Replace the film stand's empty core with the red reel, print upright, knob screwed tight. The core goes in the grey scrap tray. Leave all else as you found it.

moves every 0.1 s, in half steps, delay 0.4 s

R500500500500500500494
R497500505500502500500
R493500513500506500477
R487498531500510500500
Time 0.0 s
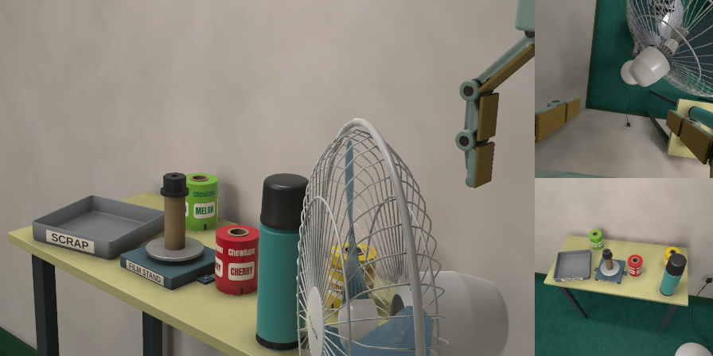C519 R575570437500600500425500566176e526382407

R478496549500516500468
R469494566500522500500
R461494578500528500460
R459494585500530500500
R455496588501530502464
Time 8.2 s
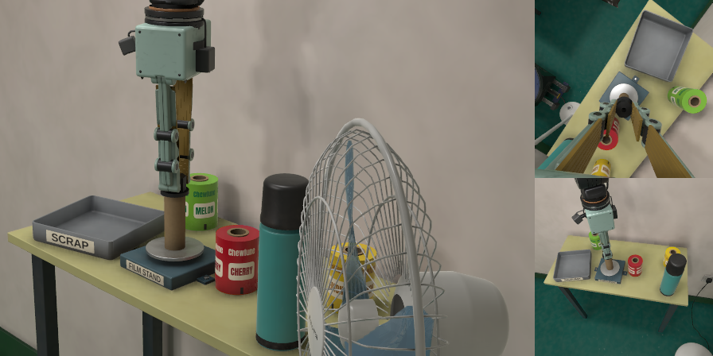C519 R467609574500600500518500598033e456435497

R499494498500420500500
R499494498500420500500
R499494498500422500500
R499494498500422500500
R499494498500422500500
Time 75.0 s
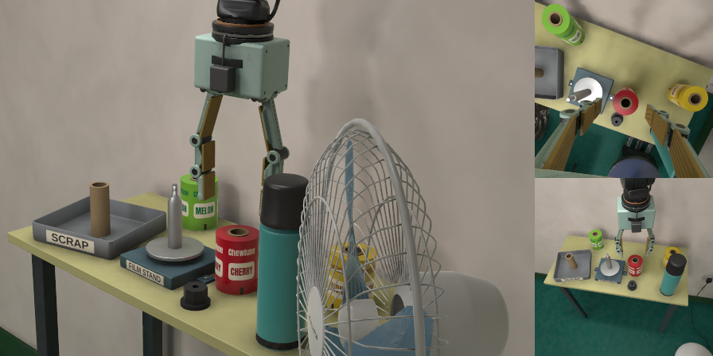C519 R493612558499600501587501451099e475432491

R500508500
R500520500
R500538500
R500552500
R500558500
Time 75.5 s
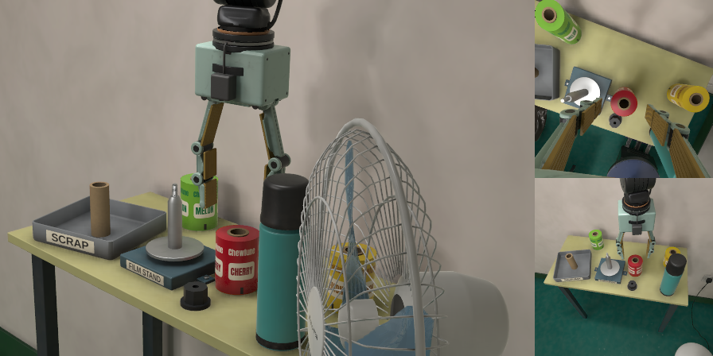C519 R493614558500600500587500451099e475433492

R500552500
R500540500
R500526500
R500512500
hold
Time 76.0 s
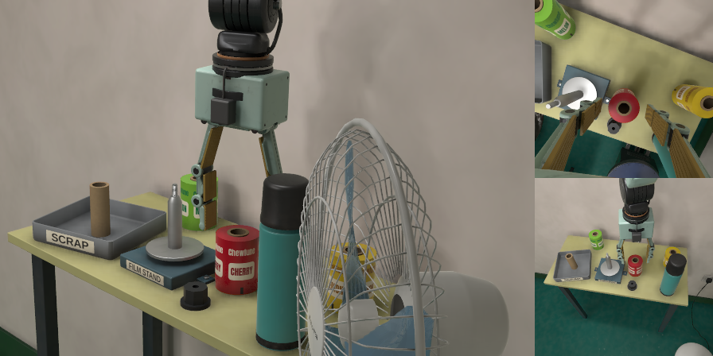C519 R493626558499600499587500451099e476443496

hold
R500500500500500500465
hold
hold
hold
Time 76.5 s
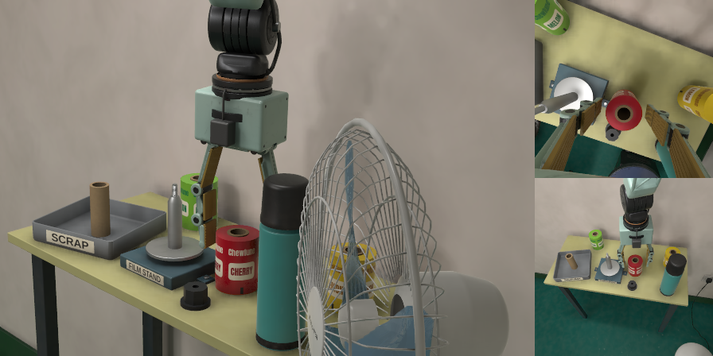C519 R493631558500600500587500451099e477446498

hold
hold
hold
hold
hold
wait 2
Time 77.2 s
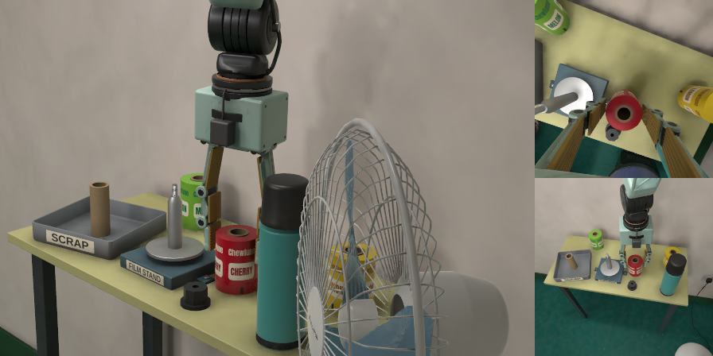C519 R493631558500600500587500451073e477446498

hold
R500490500
R500476500
R500454500
R500432500
R498412501500502500500
R493402504
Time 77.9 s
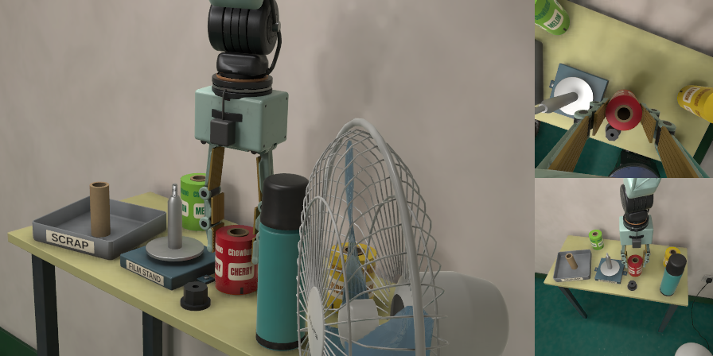C519 R493630558500600500587500451068e477446497

R477404513497502500500
R461410524
R444418535
R433424542
R429438545
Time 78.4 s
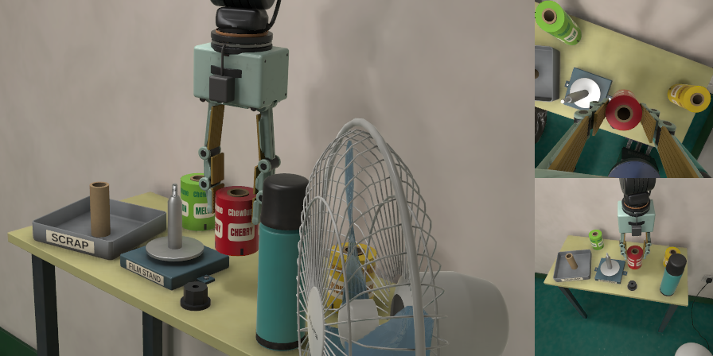C519 R493612558500600501586501450068e474431491

R427452544501502502500
R438478538
R453498528
R471512518
R488518507
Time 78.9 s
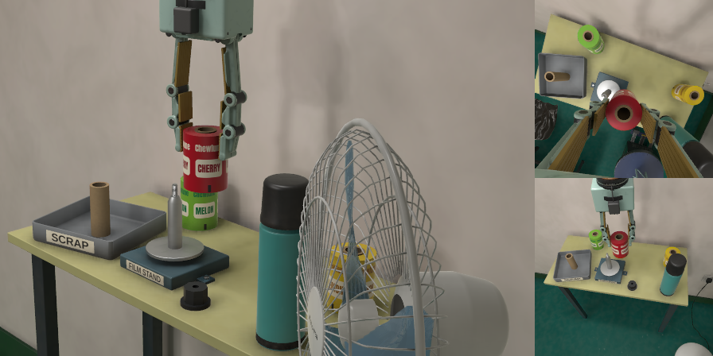C519 R478591567501600499586499449068e462420488

R498510501
hold
hold
hold
R500508500
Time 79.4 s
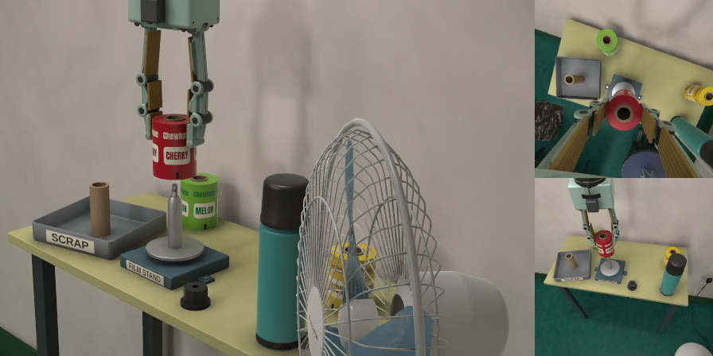C519 R467590574500600499586499448068e455423491

R500518500
R500526500
R500528500
R500530500
R500530500
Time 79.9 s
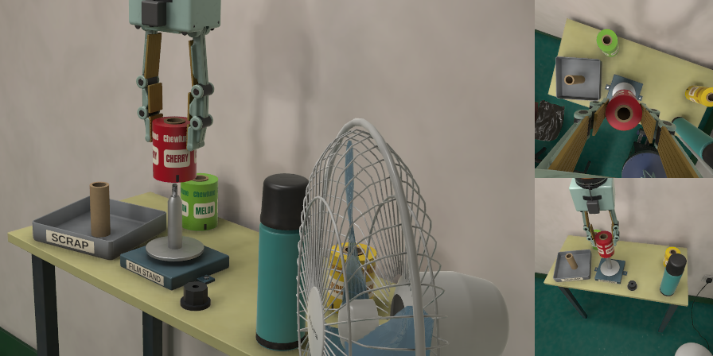C519 R467591574500600500586500448068e455424491

R500528500
R500530500
R499542498
R500552500
R500556500
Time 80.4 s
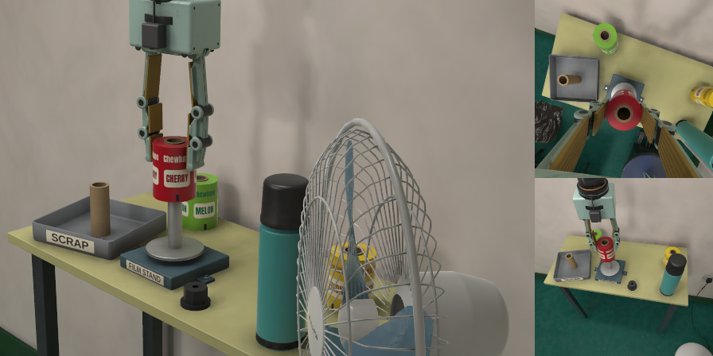C519 R467600574500600500586500448068e456429494

R502554499
R500542500
R500532500
R499522498
R500514497
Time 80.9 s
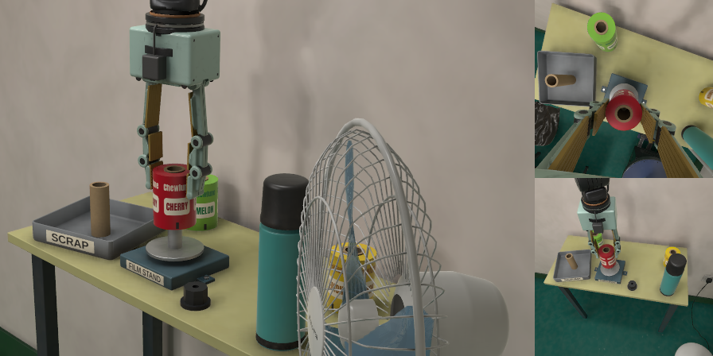C519 R467613574500600499586500448068e456438499

R500506500
R500502500
hold
hold
R500498500
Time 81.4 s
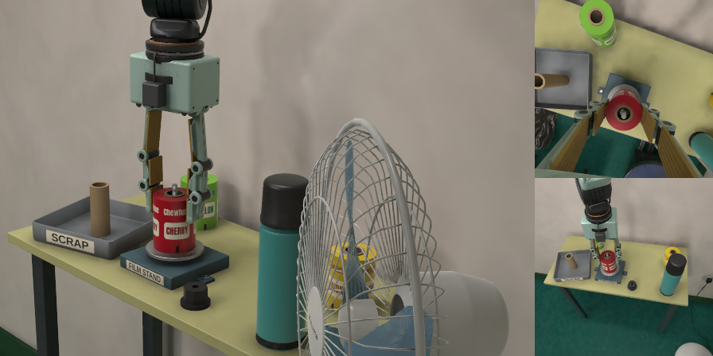C519 R467621574500600500586500448068e457444501

hold
hold
hold
R500500500500500500523
hold
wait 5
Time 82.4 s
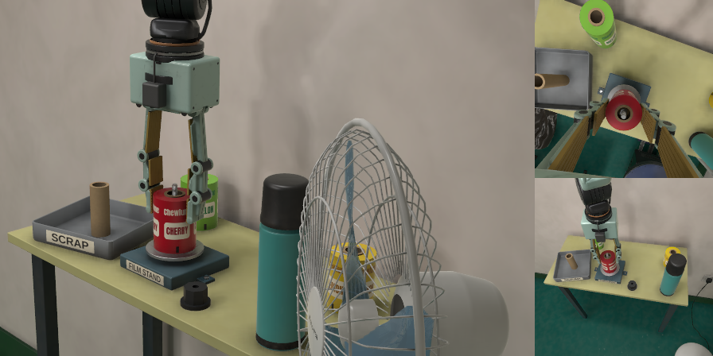C519 R467621574500600500586500448073e457444501

hold
R500494500
R500484500
R500464500
R500446500
R500428500500498500500
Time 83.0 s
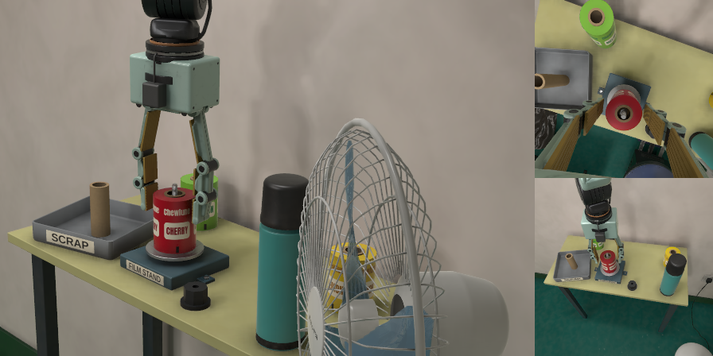C519 R467621574500600500586500448091e457444501

R500424497
R504438492497498500500
R508458481497498500494
R516480459
R523496437498498501485
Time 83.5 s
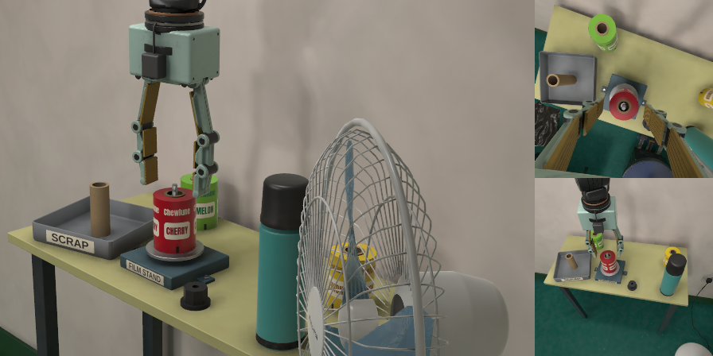C519 R467606574500600501586501449092e456432496

R529516422498496501500
R530534416498496501489
R528550420
R526562427497498500492
R520576442497496500500
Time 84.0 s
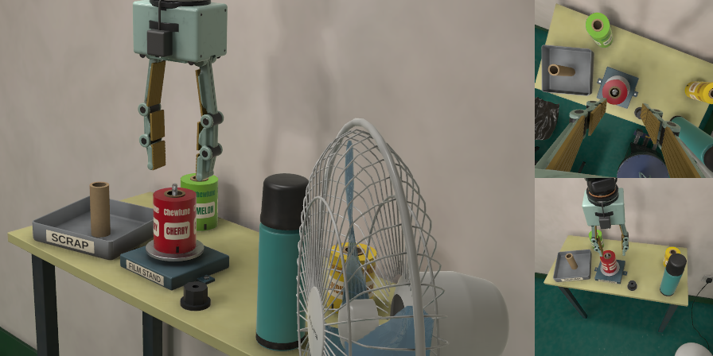C519 R471601563500600501587500451076e458424491

R516582456
R511576473499498498500
R504562486499498498500
R499542493499498498500
R500526497
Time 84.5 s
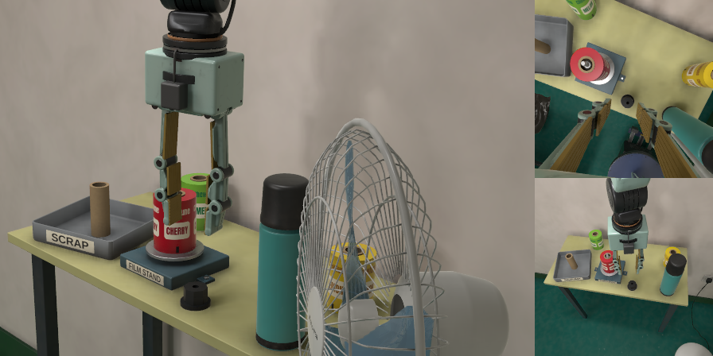C519 R477617544499600501589501454060e466426490

R499512498
R500502500
hold
hold
R500506500
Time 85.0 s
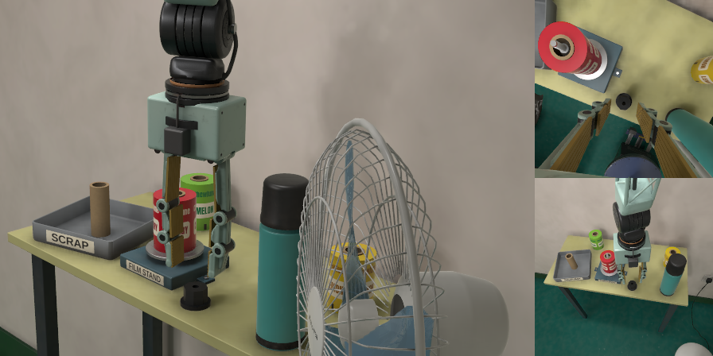C519 R478630541500600500589500455060e468437496

R500516500
R500528500
R500536500500500500494
R500538500
R498532501500500500490
R498524501
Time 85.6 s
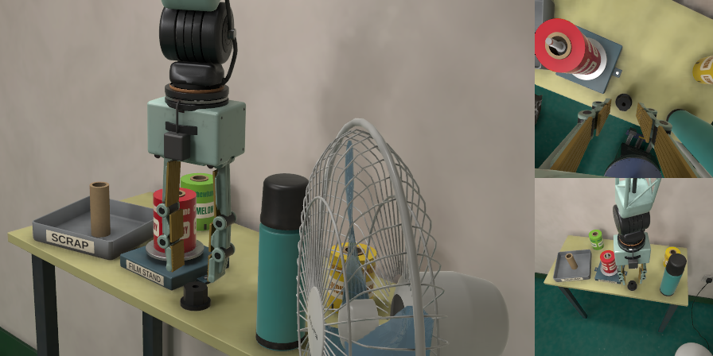C519 R478633541500600500589500455059e468440497

R500518500
R500510500
hold
R500500500
R500500500502500499480
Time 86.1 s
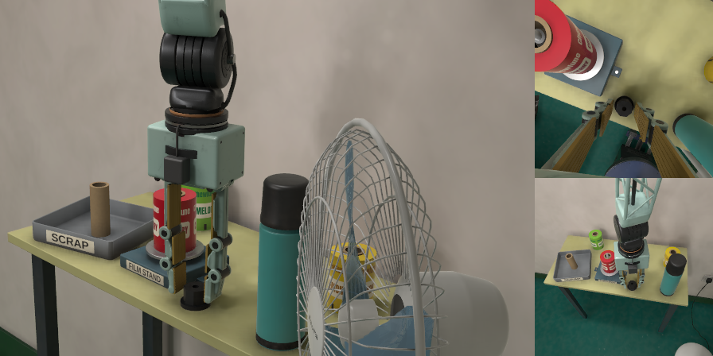C519 R478641541500600499589500455050e469446499

hold
hold
hold
hold
hold
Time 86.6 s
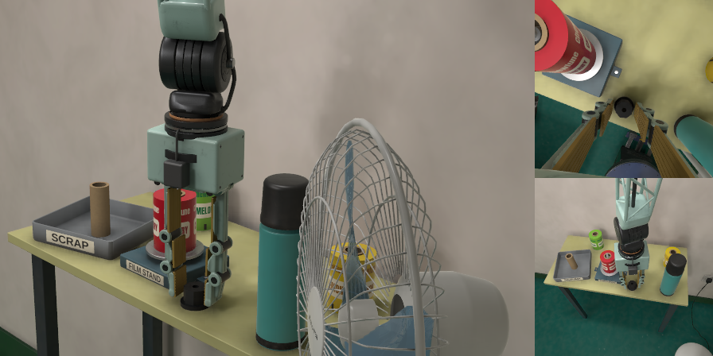C519 R478642541500600500589500455047e469447500

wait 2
R500490500
R500478500
R500456500498498501500
R501438502
R498418510498496501500
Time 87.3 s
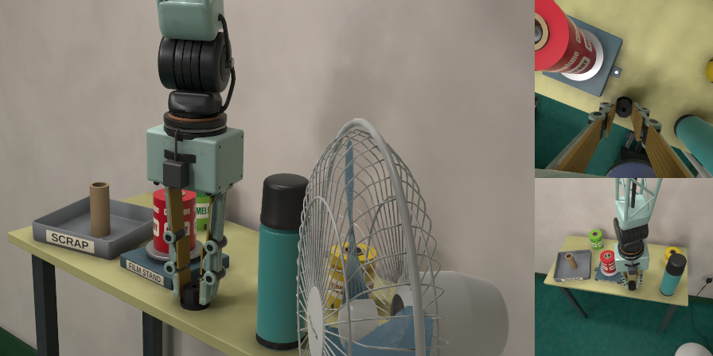C519 R478641541500600500589500455033e469447500

R492408522
R485408538497496500500
R480414555497496500500
R476422569498496501500
R472430577500496500500
